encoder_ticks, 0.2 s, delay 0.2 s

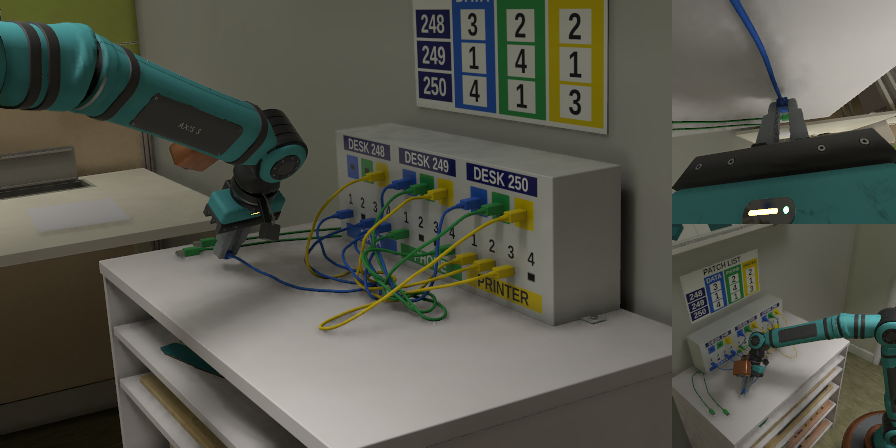R joints -10 11 102 43 63 -94, 745 263 37, 5 62 -78, -100 8 0, 13. Camera -194 -963 436, 67 70 -24, 71 -70 -6
1929,2172,3207,2535,2763,982,13

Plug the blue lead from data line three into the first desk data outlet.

1922,2119,3187,2472,2627,1301,0
